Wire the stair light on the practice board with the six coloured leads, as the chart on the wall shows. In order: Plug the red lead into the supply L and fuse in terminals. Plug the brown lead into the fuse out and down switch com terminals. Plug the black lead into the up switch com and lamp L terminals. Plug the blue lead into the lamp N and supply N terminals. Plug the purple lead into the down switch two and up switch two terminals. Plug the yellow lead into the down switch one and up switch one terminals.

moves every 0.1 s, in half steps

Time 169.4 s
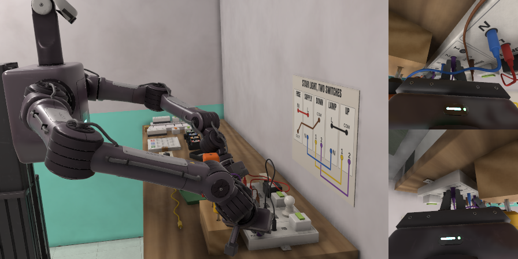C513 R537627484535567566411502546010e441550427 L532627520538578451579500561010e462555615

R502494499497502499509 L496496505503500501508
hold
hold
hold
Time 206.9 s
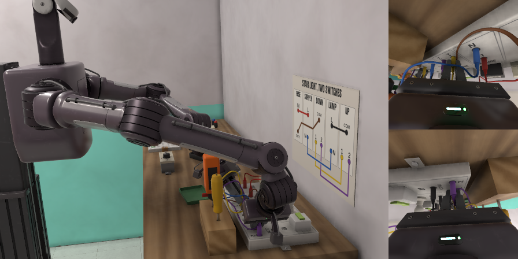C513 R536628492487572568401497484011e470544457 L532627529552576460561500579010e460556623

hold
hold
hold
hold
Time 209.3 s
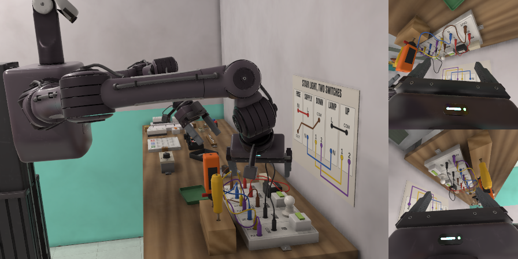C513 R535582469515576563403500523110e448526432 L510584560557575467551499586110e446537653

R494496502
hold
hold
L499500503
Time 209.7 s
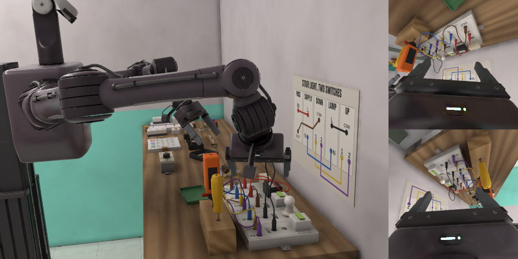C513 R535582469515576564403501523110e448526432 L509584560557575467551499586110e446537653

hold
hold
R498500501
hold
hold
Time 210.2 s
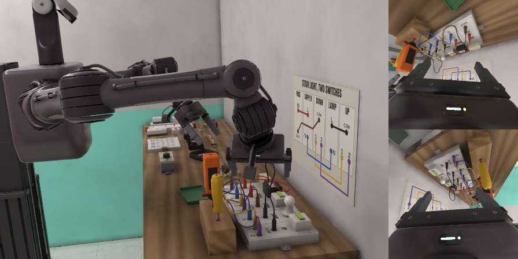C513 R535582469515576564403501522110e448526433 L509584560557575467551499586110e446537653

hold
hold
hold
hold
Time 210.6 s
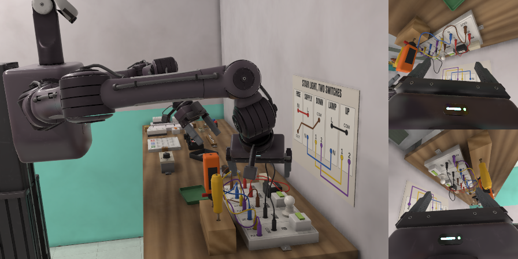C513 R535582469515576564403501522110e448526433 L510584560557575467551499586110e446537653

hold
hold
hold
hold
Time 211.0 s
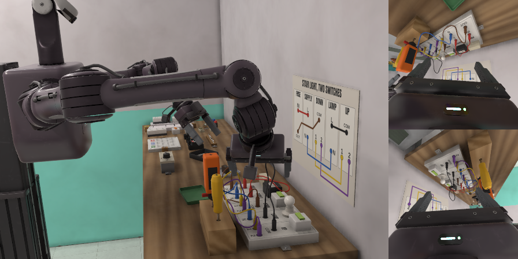C513 R535582469515576564403501522110e448526433 L510584560557575467551499586110e446537653

done
